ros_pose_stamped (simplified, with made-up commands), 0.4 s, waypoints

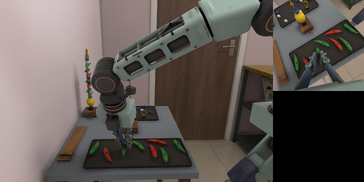R 575 -54 815, -15 -40 -91, -93 37 -1, 14. Camera 598 501 1170, -10 -95 -30, -99 11 0
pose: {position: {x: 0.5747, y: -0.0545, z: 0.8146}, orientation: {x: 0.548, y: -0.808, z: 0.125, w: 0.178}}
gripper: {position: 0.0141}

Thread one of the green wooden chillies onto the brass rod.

pose: {position: {x: 0.5759, y: -0.0883, z: 0.9053}, orientation: {x: 0.601, y: -0.770, z: 0.132, w: 0.170}}
gripper: {position: 0.0092}
